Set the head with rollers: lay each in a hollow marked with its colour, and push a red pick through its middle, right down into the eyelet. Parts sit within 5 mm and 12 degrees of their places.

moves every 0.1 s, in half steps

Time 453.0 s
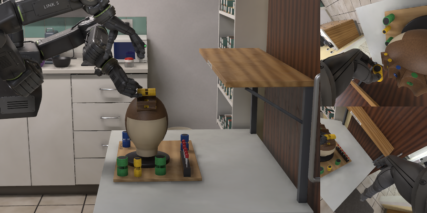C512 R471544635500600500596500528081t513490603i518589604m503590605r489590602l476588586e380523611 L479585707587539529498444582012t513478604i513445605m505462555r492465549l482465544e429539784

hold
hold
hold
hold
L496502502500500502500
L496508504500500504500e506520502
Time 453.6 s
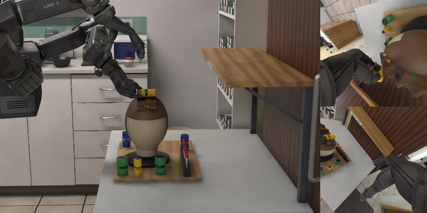C512 R471544635500600500596500528081t513490603i518589604m503590605r489590602l476588586e380523611 L479586707587539529498443582012t513478604i513445605m505462555r492465549l482465544e430539784

L494514508500498506500e508528508
L494518512e510536512
L496518514
L496514510
hold
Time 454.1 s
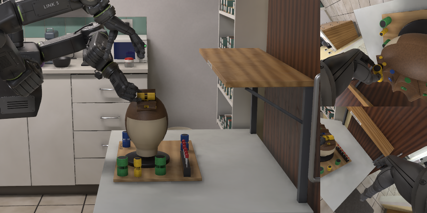C512 R471544635500600500596500528081t513490603i518589604m503590605r489590602l476588586e380523611 L478589709586541530499443582012t513478604i513445605m505462555r492465549l482465544e431545786

hold
hold
hold
L498500504t501496500i500505499
Lt500499500i500502500
Lt500501500i500499500
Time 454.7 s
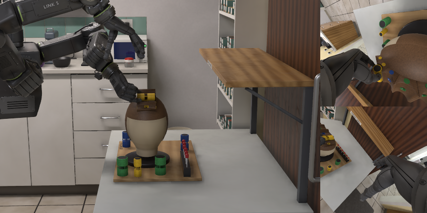C512 R471544635500600500596500528081t513490603i518589604m503590605r489590602l476588586e380523611 L478589709586541530499443582012t513478604i513444605m505462555r492465549l482465544e431545786

hold
Lt500501500i500498500
L498496500t500501500
L498488494
L496478488i500499500m500500502r500500501l500500501
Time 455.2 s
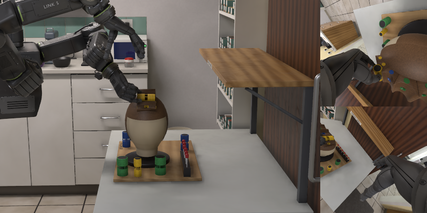C512 R471544635500600500596500528081t513490603i518589604m503590605r489590602l476588586e380523611 L478589709586541530499443582015t513480604i513442606m505462555r492465549l482465544e431545786

L496468482m500501504r500501504
L498464480m500500505l501502503
L498472486m500501504r500501504
L498484492m500501503l500501502
Lm500500502l500500501
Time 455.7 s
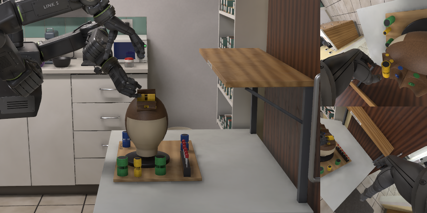C512 R471544635500600500596500528081t513490603i518589604m503590605r489590602l476588586e380523611 L478584705586541530499443582015t513480604i513441606m505463560r492466554l483467547e431542783

Lm500500502r500500501l500500501
Ll500500501
Ll500500501
L496494498498500502500t500506501i500495500l500500502
L496484494496496504500t500509501i500491500
L492466496490490512500t500508500e492476494
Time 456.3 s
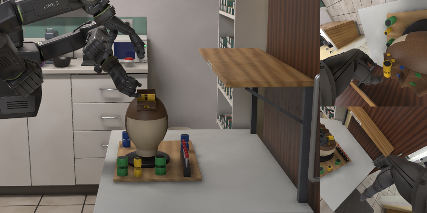C512 R471544635500600500596500528081t513490603i518589604m503590605r489590602l476588586e380523611 L478582705585543530499444583024t513486605i513435606m505464562r492466555l482467550e431542783

L486444504482482520500e482452498
L476434526472472532500e470436522
L466438560462464542500e468450558
L460460596456456548500e472482596
L458488626452454552500e472518630
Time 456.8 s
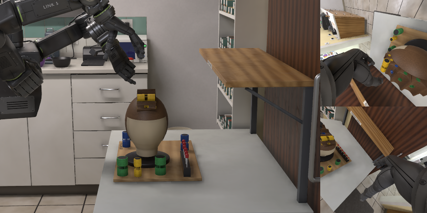C512 R471544635500600500596500528081t513490603i518589604m503590605r489590602l476588586e380523611 L472573714564569534491462592028t513489604i513432606m505464562r492466555l482467550e426533790

L460520644452452554500e468546646
L462544652452452556500e458566652
L466562650452452556500
L470576644452452556500
L474590638452452556500
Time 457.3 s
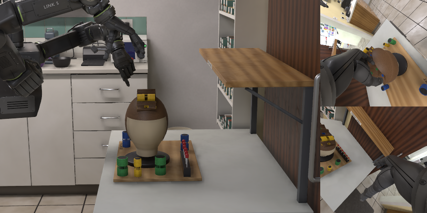C512 R471544635500600500596500528081t513490603i518589604m503590605r489590602l476588586e380524611 L465584742523595520469488594028t513489604i513432606m505464562r492466555l482467550e417546819

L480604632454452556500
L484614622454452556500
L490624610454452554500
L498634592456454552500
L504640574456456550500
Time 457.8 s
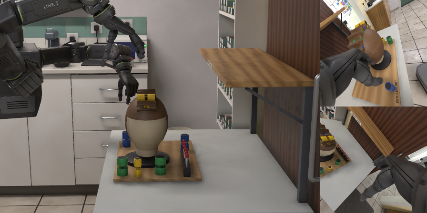C512 R471544635500600500596500528081t513490603i518589604m503590605r489590602l476588586e380524611 L462608764484598488442500581028t513489604i513432606m505464562r492466555l482467550e403568838

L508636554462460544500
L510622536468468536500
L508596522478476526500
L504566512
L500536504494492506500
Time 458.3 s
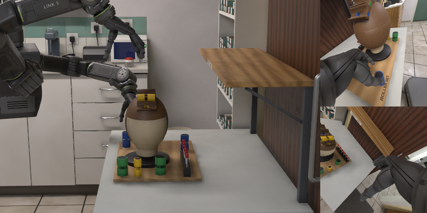C512 R471544635500600500596500528081t513490603i518589604m503590605r489590602l476588586e380524611 L463627769468589467428500570028t513489604i513432606m505464562r492466555l482467550e398583839

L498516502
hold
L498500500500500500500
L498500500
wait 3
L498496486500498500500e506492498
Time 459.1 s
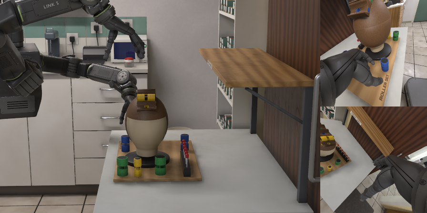C512 R471544635500600500596500528081t513490603i518589604m503590605r489590602l476588586e380524611 L463630769468588466427500569028t513489604i513432606m505464562r492466555l482467550e398584839

L498492470500496500500e514488494
L496492444500490500500
L496494428500488500500
L496498428500488500500
L496500442500490498500
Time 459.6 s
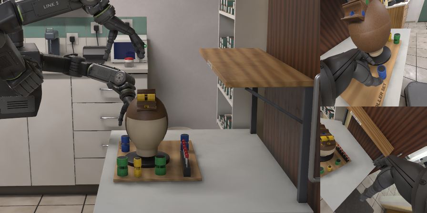C512 R471544635500600500596500528081t513490603i518589604m503590605r489590602l476588586e380523611 L463629759469588464423500564028t513489604i513432606m505464562r492466555l482467550e401582837

L496502464
hold
hold
hold
hold
L498510500
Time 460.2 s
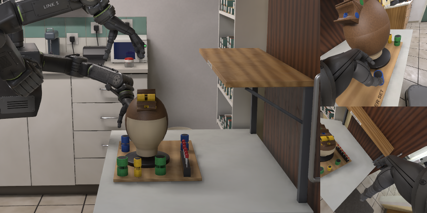C512 R471544635500600500596500528081t513490603i518589604m503590605r489590602l476588586e380523611 L463629754471588463422500562028t513489604i513432606m505464562r492466555l482467550e403582836

L498522500
L498540500
L498550502
L496546502
L496534502
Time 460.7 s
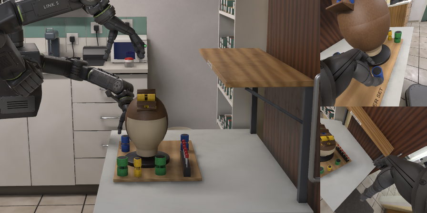C512 R471544635500600500596500528081t513490603i518589604m503590605r489590602l476588586e380523611 L463637754471588463422500562028t513489604i513432606m505464562r492466555l482467550e403586834

L498520500
L498508500
hold
hold
L498500502t500496500i500503500
L498502502t500490500i500508500
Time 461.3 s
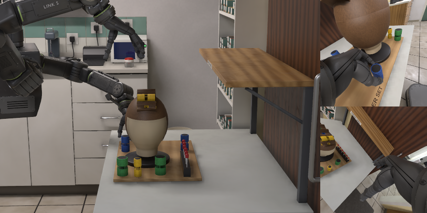C512 R471544635500600500596500528081t513490603i518589604m503590605r489590602l476588586e380523611 L463639754471588463422500562026t513487604i513434606m505464562r492466555l482467550e403587834

Lt500489500i500512500
Lt500495499i500505499m500500499
Lt500501500i500502500m500499500
L498498500t500497499i501505499m500500499
L496492500t500493499i501508499m500500497r500500498l500500498
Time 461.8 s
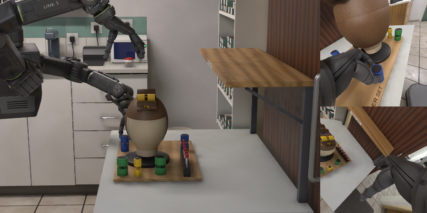C512 R471544635500600500596500528081t513490603i518589604m503590605r489590602l476588586e380523611 L463640754471588463422500562017t513482604i513441606m505463562r492466555l482467550e403587834

L496480502
L488456506504504492500m500500497r500500497l501500498e494468514
L480430512510508484500m500500497l501500498
L468396516518516470500t501493499r499500498
L458370516524524458500m500500497r499500498l500500498
